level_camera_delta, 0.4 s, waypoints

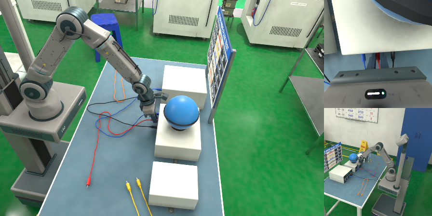R 29 850 771, 31 95 -2, -7 0 -100, 11. Base. Camera 904, 5 71 71, 100 -7 0

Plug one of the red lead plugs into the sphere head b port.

R497500500500500498489 B501500500
